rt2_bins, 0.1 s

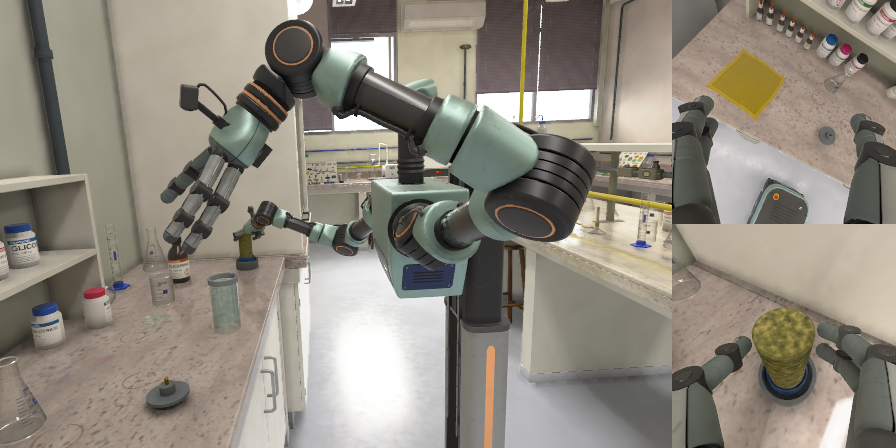R 596 -679 133, 50 -69 -52, -81 -59 0, 63, tips 0 -41 145, 12 39 146, -12 39 146. L 443 495 421, 67 12 -73, 39 -89 21, 126, tips 0 75 145, 12 -74 147, -12 -74 147. Base. Camera 267 990 493, -3 -98 -19, -100 4 -4

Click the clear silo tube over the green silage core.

0 127 130 130 128 128 128 125 128 128 128 128 128 128 128 128 128 128 128 128 128 128 128 0 128 128 128 128 128 128 128 128 128 128 128 128
